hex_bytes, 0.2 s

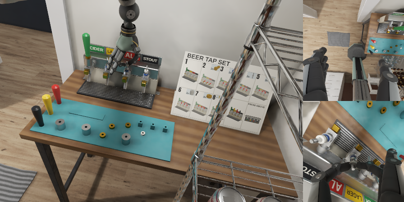R -51 488 779, 0 100 -1, -82 0 -57, 12, tips 0 -16 129, 23 88 141, 0 14 130, -23 78 145. L -573 128 760, 0 100 0, 98 0 -17, 126, tips 0 76 145, 23 -74 147, 0 -74 147, -23 -74 147. Base. Camera 671, 8 66 75, 99 -12 0

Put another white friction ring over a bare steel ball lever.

7FA803877800800800FFF800800800800800800800800800800800800800800800800800800000800800800800800800800800800800800800800800800
